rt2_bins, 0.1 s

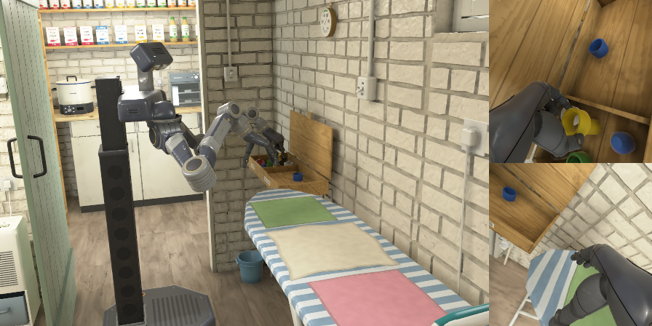R 423 -265 177, 0 0 -100, 100 0 0, 96, tips 15 -12 123, 21 106 124, 4 106 125, -13 107 122, -28 104 102. L 637 210 76, 11 13 -99, -77 64 0, 26, tips 15 -18 124, 15 -74 125, 7 -45 63, -10 -43 56, -22 -42 51. Base. Camera -20 -1925 651, 22 94 -26, 97 -23 -3

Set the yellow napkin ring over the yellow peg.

0 128 128 128 128 128 128 0 128 128 128 128 128 128 128 128 128 128 128 128 128 128 128 128 128 128 128 128 128 226 128 128 128 128 128 128 128 128 128 128 128 128 128 128 128 128 128 128
